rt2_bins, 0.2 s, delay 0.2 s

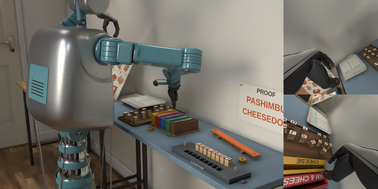R 516 -135 88, 7 -7 -100, 74 67 0, 14, tips 15 26 124, 15 67 125, 7 43 74. L 412 250 429, 0 0 -100, -100 0 0, 39, tips 15 -19 124, 24 -74 125, 6 -74 125. Base. Camera -729 -1403 589, 61 75 -24, 77 -64 -3

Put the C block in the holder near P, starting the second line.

0 147 160 123 124 125 148 216 128 128 128 128 128 128 128 128 128 128 128 128 128 128 128 150 128 128 128 128 128 128 128 128 128 128 128 128
